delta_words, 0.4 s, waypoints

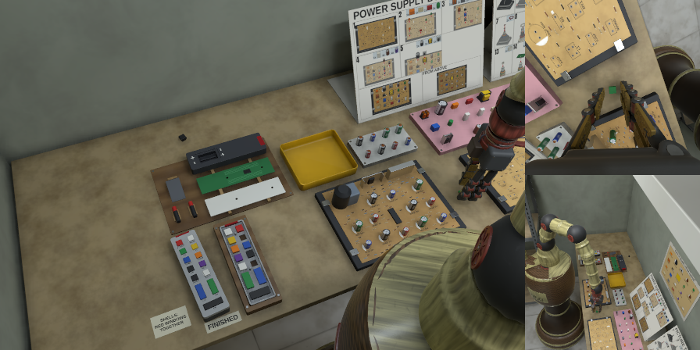R 511 918 654, 0 100 0, -6 0 -100, 33. Base. Camera 957, 1 80 60, 100 -2 0

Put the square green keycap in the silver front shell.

R left 1 down 20 away 1 tipaway 0 close 3 B500500500
